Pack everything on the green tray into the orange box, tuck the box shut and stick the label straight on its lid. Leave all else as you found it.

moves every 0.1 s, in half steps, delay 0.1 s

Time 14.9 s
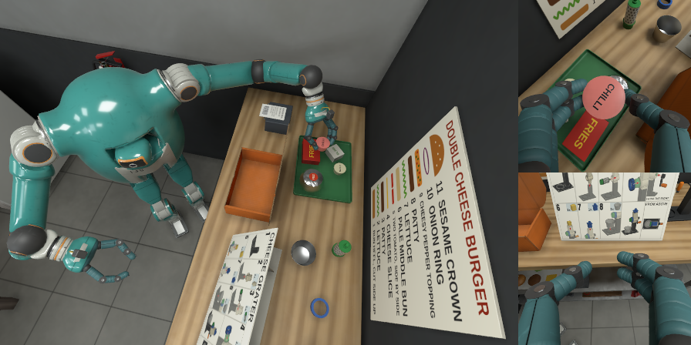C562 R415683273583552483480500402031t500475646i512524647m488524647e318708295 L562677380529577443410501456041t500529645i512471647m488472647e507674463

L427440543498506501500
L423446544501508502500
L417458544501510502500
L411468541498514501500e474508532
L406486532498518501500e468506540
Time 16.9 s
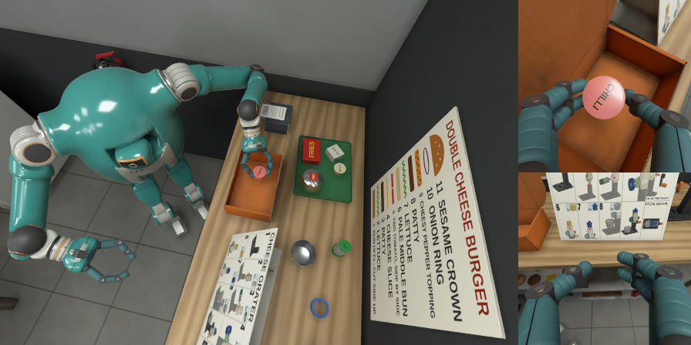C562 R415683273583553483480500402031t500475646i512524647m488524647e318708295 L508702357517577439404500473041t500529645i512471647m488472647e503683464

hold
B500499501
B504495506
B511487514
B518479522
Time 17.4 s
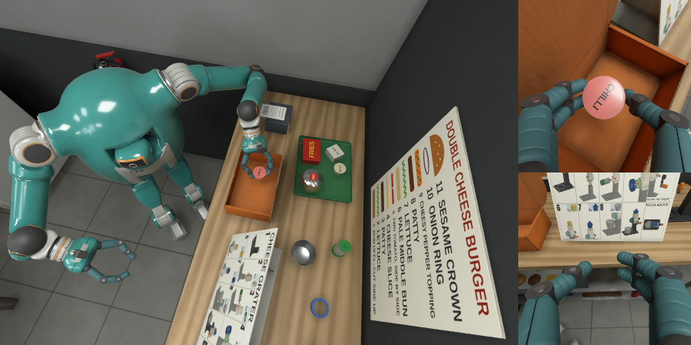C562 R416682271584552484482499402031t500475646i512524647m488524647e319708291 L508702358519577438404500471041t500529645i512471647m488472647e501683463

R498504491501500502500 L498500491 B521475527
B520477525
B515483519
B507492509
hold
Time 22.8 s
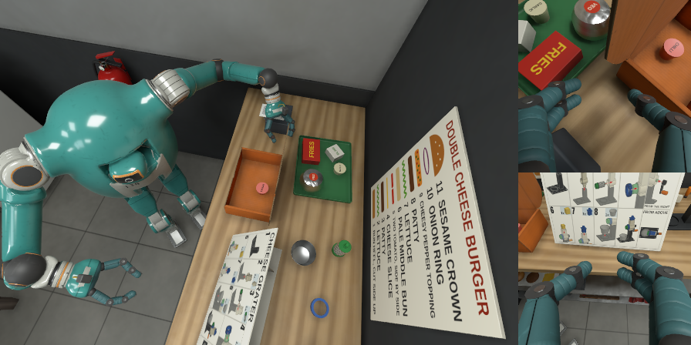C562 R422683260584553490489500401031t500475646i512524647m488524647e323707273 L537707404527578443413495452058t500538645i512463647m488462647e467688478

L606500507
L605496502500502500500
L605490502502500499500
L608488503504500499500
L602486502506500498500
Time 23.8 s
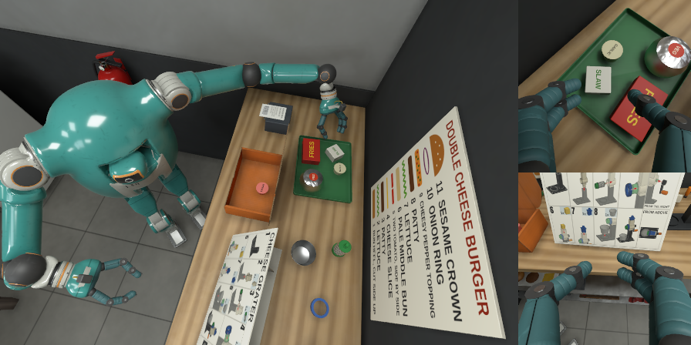C562 R422683260584553490489500401031t500475646i512524647m488524647e323707273 L588702406528580446411499454058t500538645i512463647m488462647e501672452

hold
hold
hold
L502520493t500506500i500494500m500495499
L505538486
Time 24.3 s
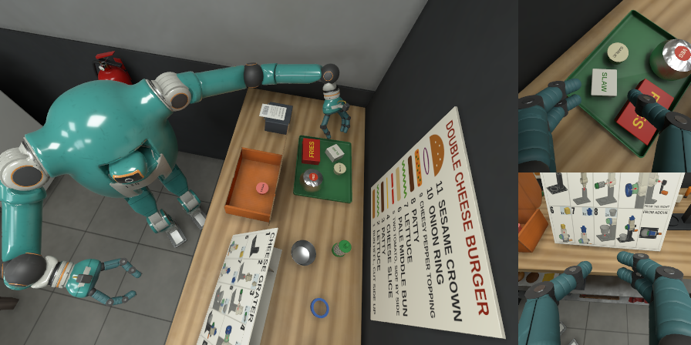C562 R422683260584553490489500401031t500475646i512524647m488524647e323707273 L589702406528580447412500453059t500538645i512463647m488462647e501672452

L510554480m500496500
L512558476500502500500m500498500
L510560477
L510554480
L508544484
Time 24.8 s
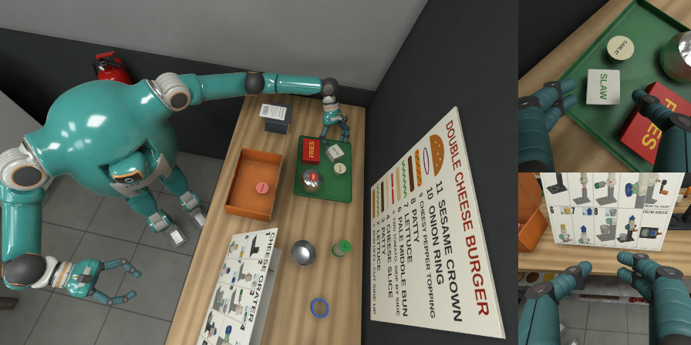C562 R422683260584553490489500401031t500475646i512524647m488524647e323707273 L592717401528580447411500454069t500544645i512457647m488457647e502679445

L507540487
L507534487
L506528488
L502514493
hold
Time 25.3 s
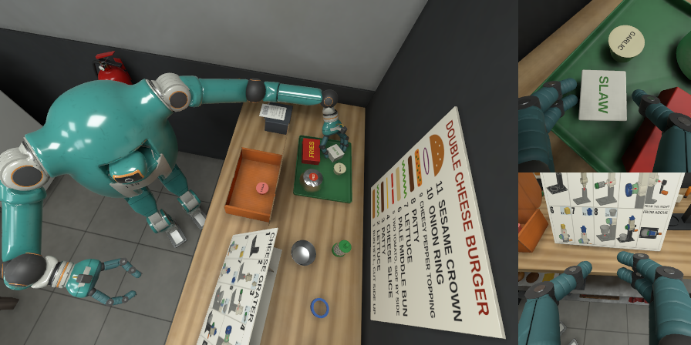C562 R422683260584553490489500401031t500475646i512524647m488524647e323707273 L593725397528580447411500454069t500544645i512457647m488457646e503682441

L500502500
hold
L500500500
Lt500495500i500504500m500504500
Li500505500m500505500
Lt500495500i500505500m500505500
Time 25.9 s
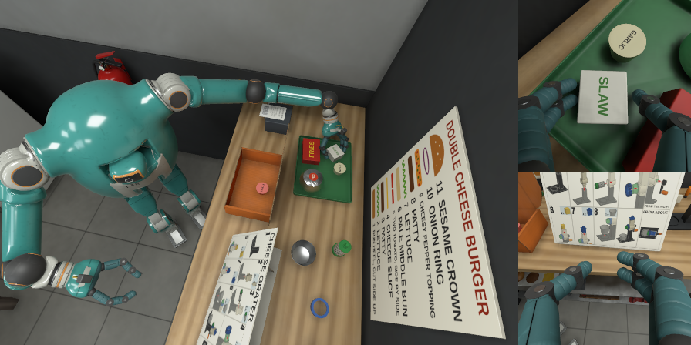C562 R422683260584553490489500401031t500475646i512524647m488524647e323707273 L593726397528580447411500454066t500542645i512459647m488459646e503682441

Lt500495500i500505500m500505500
Lt500495500i500505500m500505500
Lt500495500i500505500m500505500
Lt500495500i500505500m500505500
Lt500500501i500501500m500505500
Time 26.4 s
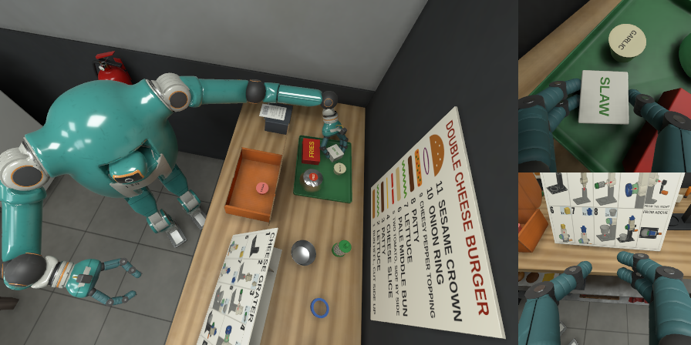C562 R422683260584553490489500401031t500475646i512524647m488524647e323707273 L593726397528580447411500454053t500535645i512465647m488465647e503682441

Lt500498500i500502500m500501500
Lt500494499i500504499m500503499
Lt500490498i500506499m500505499
Li500507499m500506499
L500498500t500490498i500508499m500507499
L500480500
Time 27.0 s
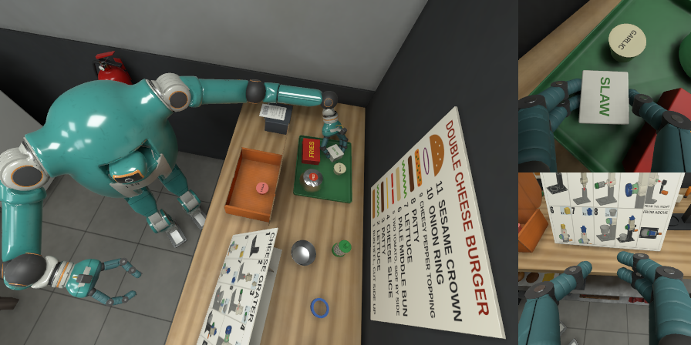C562 R422683260584553490489500401031t500475646i512524647m488524647e323707273 L593726397528580447411500454050t500534645i512466647m488466646e503682441

L497460502500502500500
L480440510500510500500m500507499
L460430521500518500500
L441428528500526500500
L428434531498532501500
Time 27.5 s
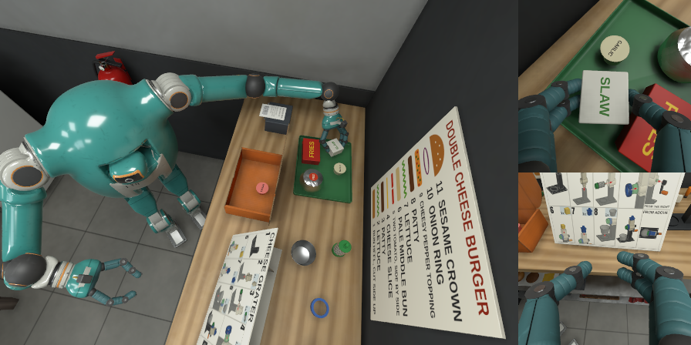C562 R422683260584553491489500401031t500475646i512524647m488524647e323707273 L589714399524580445408500460050t500534645i512466647m488466646e502678446

L419442532498534501500
L416450532500532500500
L409460530500524500500
L402470527498518501500
L398484525
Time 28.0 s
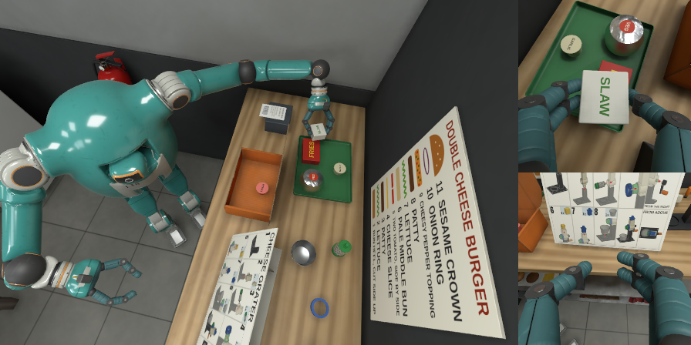C562 R422683260584553491489500401031t500475646i512524647m488524647e323708273 L564699408508580441401501487050t500534645i512466647m488467646e490676465

L396494519
L396504512
L398510505498498501500
L399514490
L401512470500504503500e446524522
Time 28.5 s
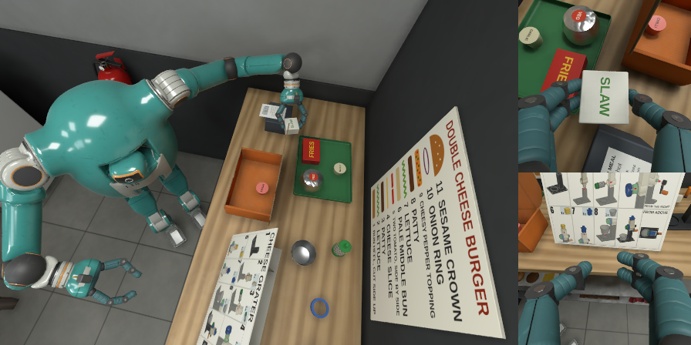C562 R422683260584553491489500401031t500475646i512524647m488524647e323708273 L536699412507580440401501489050t500534645i512466647m488467646e470686477

L410510448500512503500e467518510
L421508434500518500500e490510500
L433506420500522500500
L440502412498524501500
L449502408498526501500
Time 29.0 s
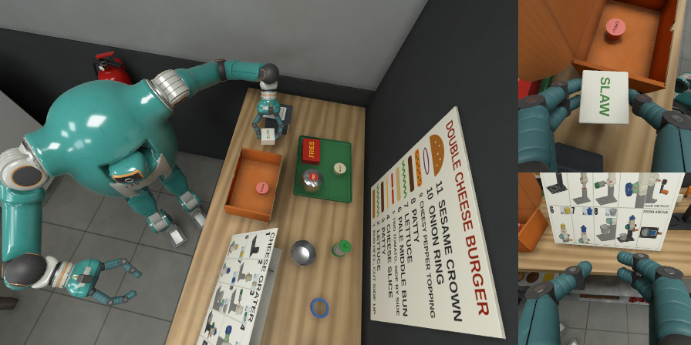C562 R422683260584553490489500401031t500475646i512524647m488524647e323707273 L514701395499580440400500502050t500534645i512466647m488467646e469688477

L455502406498526501500
L460502402500528500500
L461502401500528500500
L465504398500528500500
L467504399498530501500
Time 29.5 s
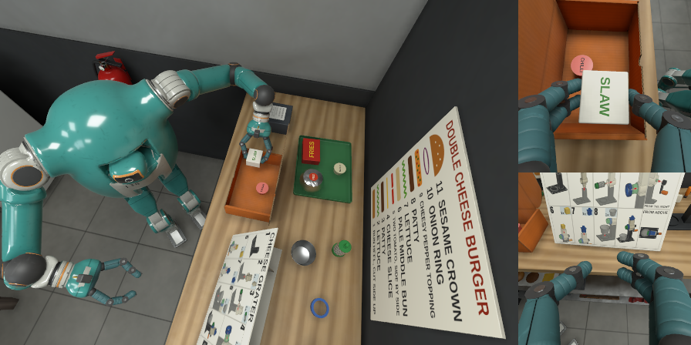C562 R422683260584553490489500401031t500475646i512524647m488524647e323707273 L503702372485580442403500525050t500534645i512466647m488467646e483685468

L474504401497530500500
L480504409497526500500e560492418
L487504427499522498500
L492502451500516500500
L496500475
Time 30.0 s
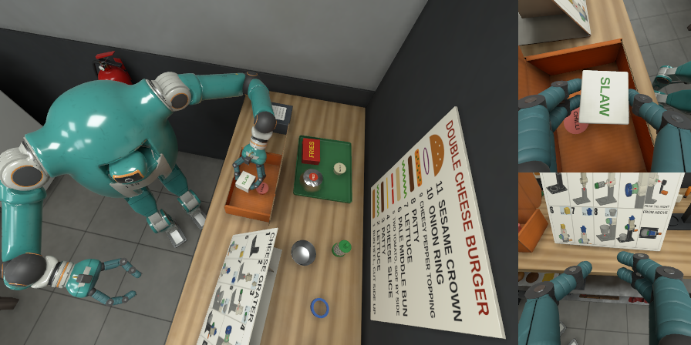C562 R422683260584553490489500401031t500475646i512524647m488524647e323707273 L495704347471580448413500549050t500534645i512466647m488467646e501681446

L500500493
hold
hold
L500518500
L500540500
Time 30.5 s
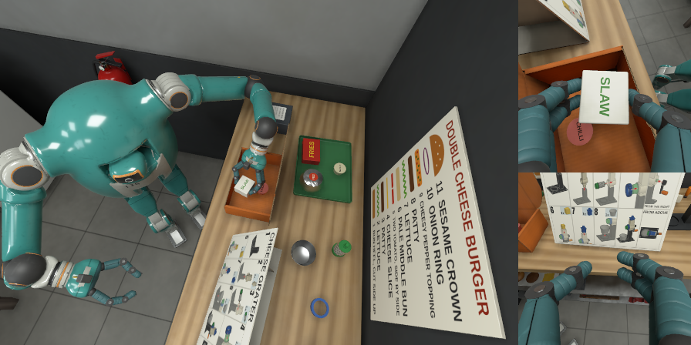C562 R422683260584553490489500401031t500475646i512524647m488524647e323707273 L495704345470580448414500551050t500534645i512466647m488467646e501682445

L502554499500498500500
L502556499
L500558500500498500500
L498554501
L500548500
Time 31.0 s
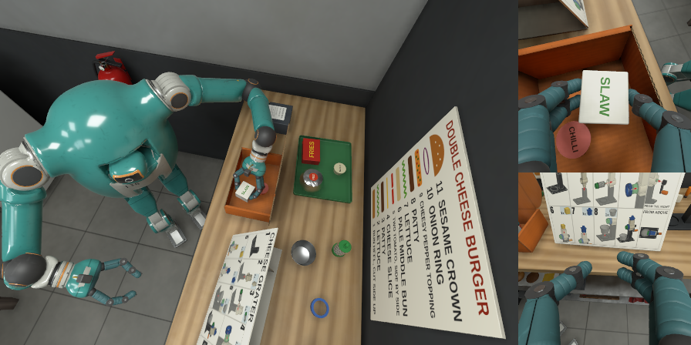C562 R422683260584553491489500401031t500475646i512524647m488524647e323707273 L495719345470580448413500550050t500534645i512466647m488467646e498689447

L500540500
L500528500
L500518500
hold
hold
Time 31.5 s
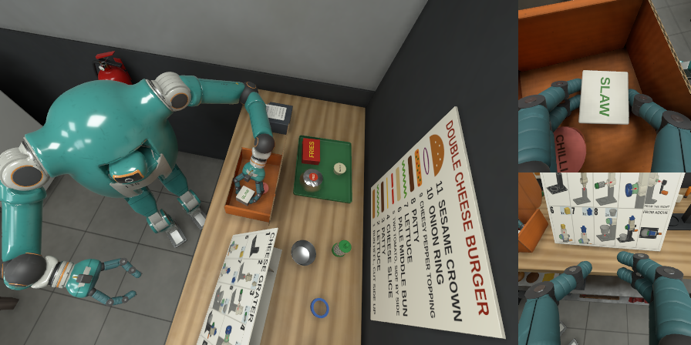C562 R422683260584553490489500401031t500475646i512524647m488524647e323707273 L495727345470580448413500550050t500534645i512466647m488467646e496692447

hold
Lt500493499i500506499m500505499
Lt500498500i500502500m500502500
Lt500501500i500499500m500499500
Lt500502500i500498500m500498500
Lt500503500i500497500m500496500
Lt500504500i500496500m500496500
Lt500504500i500496500
Lm500497500
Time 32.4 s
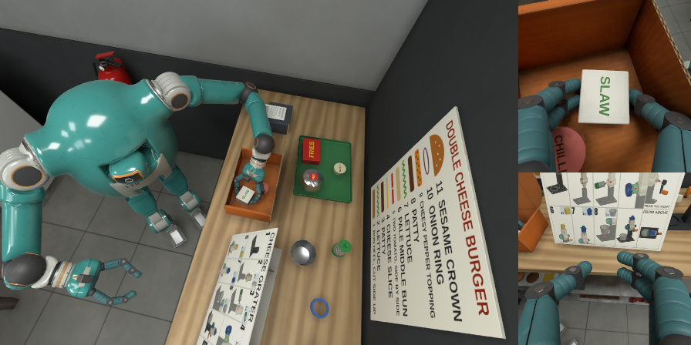C562 R422683260584553491489500401031t500475646i512524647m488524647e323707273 L495727345470580448413500550058t500538645i512463647m488463646e496692447

hold
Lm500499500
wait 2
L500496500
L500476503
L501450504
L504424505
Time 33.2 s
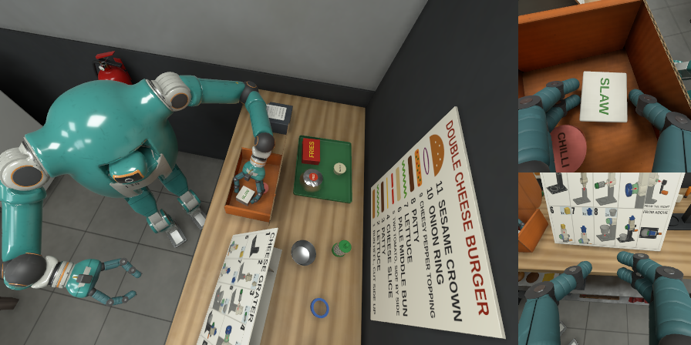C562 R422683260584553490489500401031t500475646i512524647m488524647e323707273 L495723345470580448413500549062t500540645i512461647m488461646e496691447

L506408511500498500500
L505416539500492500500
L507434571499484498500e470472566
L506456594499478498500e444496584
L507470601500476500500e431512581
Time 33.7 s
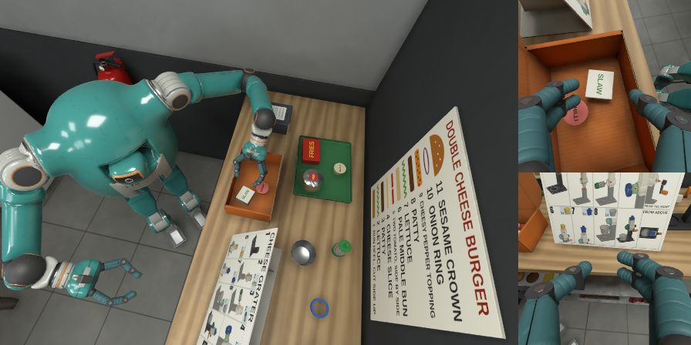C562 R422683260584553491489500401031t500475646i512524647m488524647e323708273 L497702359477580444408501540062t500540645i512461647m488461646e493681459

L512482604498476501500
L521494605498478501500
L531506605497480502500
L540514601495484504500
L548524592494488505500
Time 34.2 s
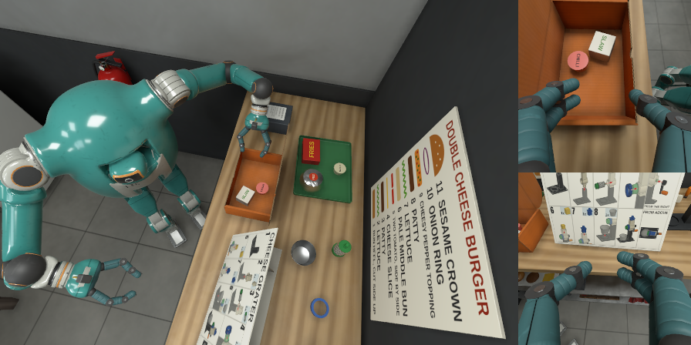C562 R422683260584553491489500401031t500475646i512524647m488524647e323708273 L504701386487578439402501521062t500540645i512461647m488461646e471688476

L555530584492490506500
L567534574492494506500
L580532562494498505500
L592528535494504502500
L600522511496508498500
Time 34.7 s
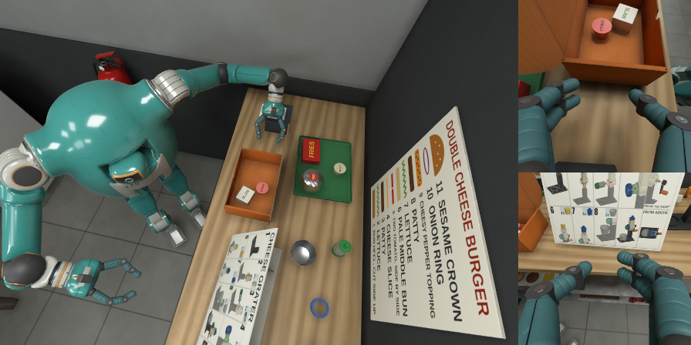C562 R422683260584553490489500401031t500475646i512524647m488524647e323708273 L524709403486572432402498518062t500540645i512461647m488461646e469691475

L599514484498510497500
L597504463501510494500
L592494446506506495500
L584484435509502495500
L575476427512500496500
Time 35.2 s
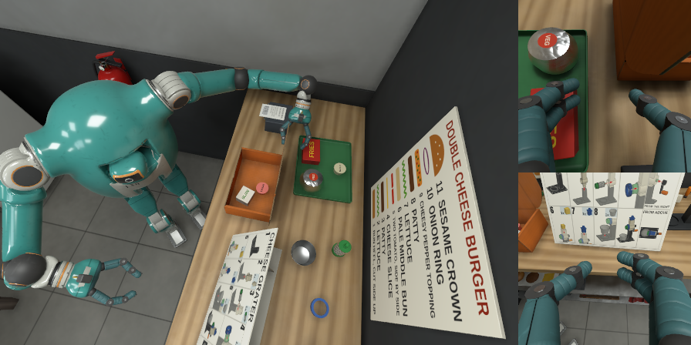C562 R422683260584553490489500401031t500475646i512524647m488524647e323707273 L549709393483574435403500525062t500540645i512461647m488461646e492684459

L570470423514498495500
L563468424515496496500
L555468427515496496500
L539472442512496496500
L524480459508496497500
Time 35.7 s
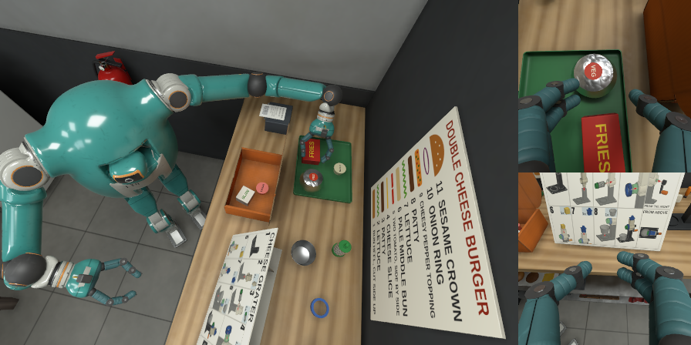C562 R422683260584553490489500401031t500475646i512524647m488524647e323707273 L564701375486582444403500523062t500540645i512461647m488461646e507673439

L513490480
hold
L500500500500500500500
hold
hold
L500508497t500504500i500496500m500496500
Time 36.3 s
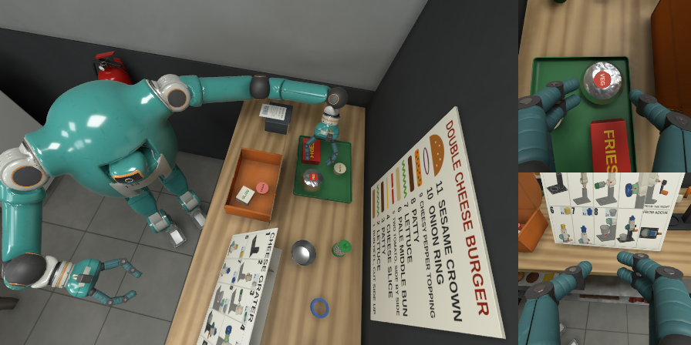C562 R422683260584553490489500401031t500475646i512524647m488524647e323708273 L566700372487583446403500522062t500540645i512461647m488461646e509671436

L499516496t500513500i500488500m500488500
L500524493t500521500i500480500m500480500
L498528491t500522500i500479500m500479500
L499532488
L499534488
